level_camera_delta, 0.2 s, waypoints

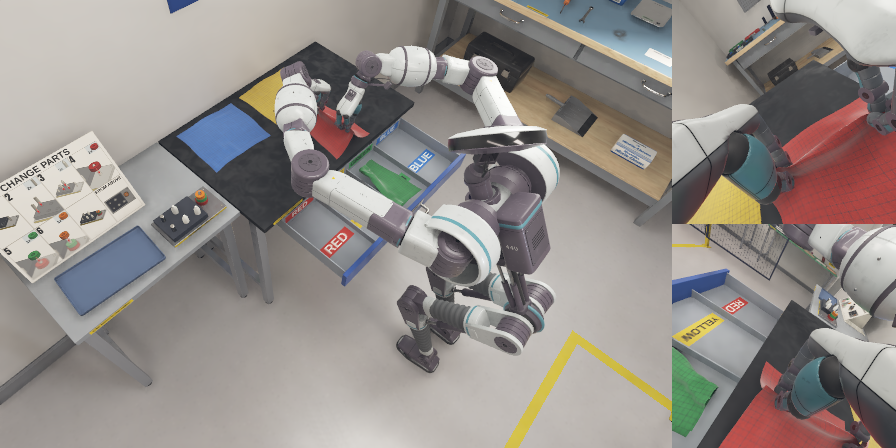R 126 1256 1254, 0 100 0, -66 -1 -75, 0, tips 21 47 154, 28 62 155, 6 59 154. L 15 1278 1371, 0 100 1, -66 1 -76, 0, tips 21 -41 153, 29 -59 154, 7 -58 154. Base. Camera 2158, 6 84 54, 100 -7 0

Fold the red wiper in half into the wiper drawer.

R501486500t505533486i501480491m501491495 L499485499500500500500t504471489i499517492m500507496 B500500500
